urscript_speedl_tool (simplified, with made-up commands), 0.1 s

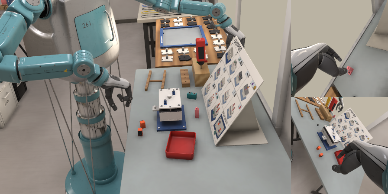R -139 606 980, 0 100 0, 92 0 40, 17, tips 15 24 124, 15 69 125, 7 44 74. L 387 678 1517, -6 100 -2, -91 -5 41, 17, tips 16 -24 125, 15 -69 125, 6 -44 74. Base. Camera 1599, -4 51 86, 100 9 0

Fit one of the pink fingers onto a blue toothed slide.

right: speedl(in_tool([0.000, 0.000, 0.000, 0.00, 0.00, 0.00]), a=5)
right: rq_move(208)
right: set_thumb([0.000, 0.000, 0.000])
right: set_index([0.000, 0.000, 0.000])
right: set_middle([0.000, 0.000, 0.000])
left: speedl(in_tool([-0.013, -0.022, 0.061, 0.08, -0.09, -0.67]), a=5)
left: rq_move(211)
left: set_thumb([0.000, 0.000, 0.000])
left: set_index([0.000, 0.000, 0.000])
left: set_middle([0.000, 0.000, 0.000])
set_base([0.000, 0.000, 0.00])
